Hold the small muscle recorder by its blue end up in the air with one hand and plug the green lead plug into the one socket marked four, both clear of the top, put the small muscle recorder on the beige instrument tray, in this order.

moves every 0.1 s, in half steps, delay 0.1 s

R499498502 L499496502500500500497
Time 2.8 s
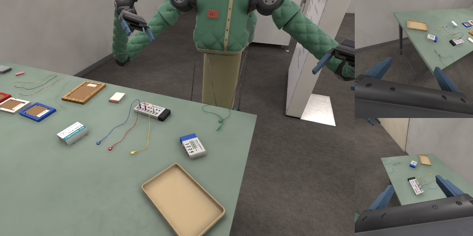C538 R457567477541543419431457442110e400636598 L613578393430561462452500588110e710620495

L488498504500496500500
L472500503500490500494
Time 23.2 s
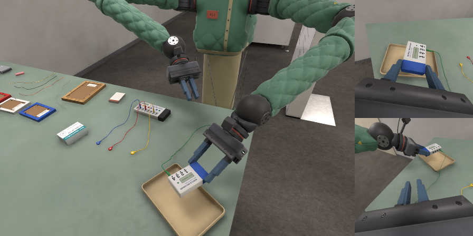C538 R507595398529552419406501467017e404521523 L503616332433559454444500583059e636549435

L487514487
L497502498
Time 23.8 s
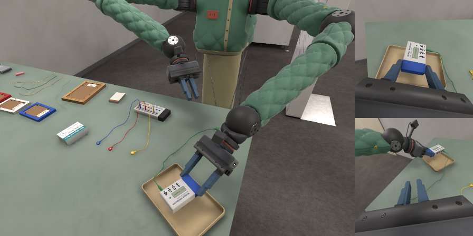C538 R507594398529552419406501467017e404521524 L501618330434558452442500581059e632550435

hold
hold
R505498503 L501494506
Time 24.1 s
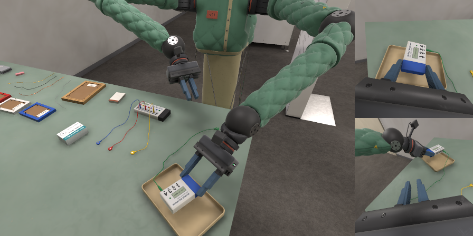C538 R507594398529552419406501467017e404521524 L501618329434558452442500581059e632550435

hold
R503498502
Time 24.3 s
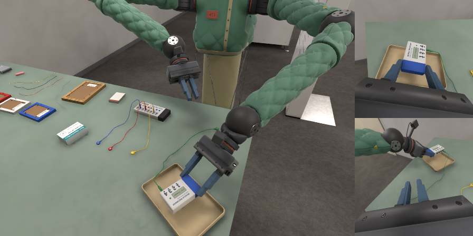C538 R508595398529552419406501467017e404522523 L501618330434558452442500581059e632550435

hold
hold
L501512506499500502500
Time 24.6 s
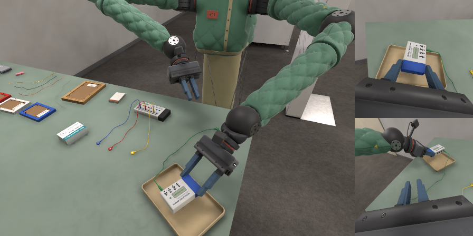C538 R508595398529552419406501467017e405522523 L501618330434558452442500581059e632550435

L501528506
L502542504
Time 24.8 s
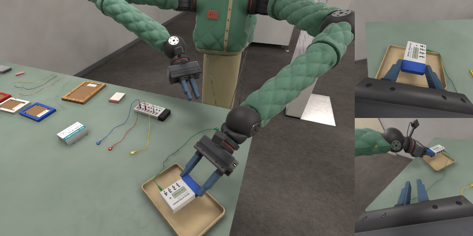C538 R508595398529552419406501467017e405522523 L501620330434558452442500581059e632552434

L502538504500502500500
L501528506
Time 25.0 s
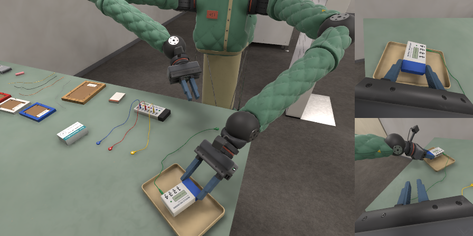C538 R508595398529552419406501467017e405522523 L501625329434558453442500581059e631555434

L501516506e478534500
L498502506e477524499
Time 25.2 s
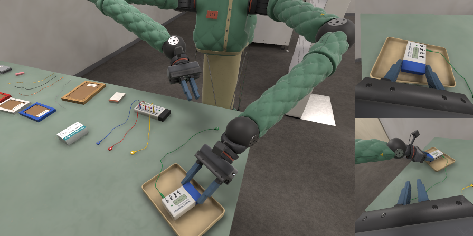C538 R508595398529552419406501467017e405522523 L502629330433558453442500582059e631557434

R501496503 L498496506
hold
